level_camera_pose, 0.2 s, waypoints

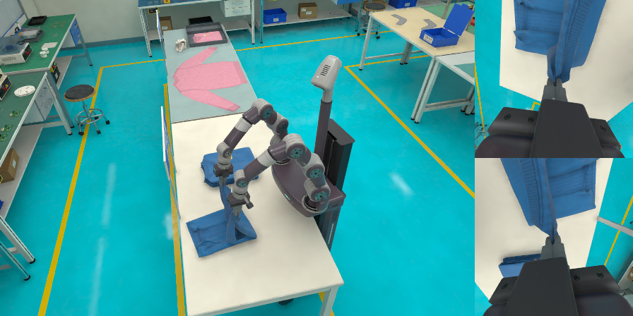R -137 1280 1260, -12 99 -5, -92 -13 -36, 4. L -59 1274 1051, -14 99 -4, 92 14 36, 4. Base. Camera 1536, -3 66 75, 100 4 0
R466820565488599495408487464004 L485819513486599496592514536004 B500500500

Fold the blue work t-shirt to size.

R466820565488599495408487464000 L485819513486599495592515536000
